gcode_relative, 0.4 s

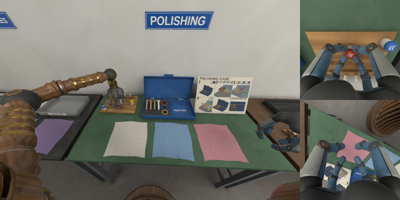R 359 -530 1079, 0 0 -100, 34 94 0, 50, tips 0 -35 179, 34 0 179, 0 34 179, -34 0 179. L 735 299 895, 0 0 -100, -71 71 0, 27, tips 0 23 178, 23 0 179, 0 -23 179, -24 0 178. Base. Camera 119 2 1499, 75 3 -66, 4 -100 0

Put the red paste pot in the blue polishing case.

T1 G91 G1 X0.0 Y0.0 Z0.0 A0.0 B0.0 C0.0 S49.8
T2 G91 G1 X0.0 Y0.3 Z20.1 A0.0 B0.0 C0.0 S12.4
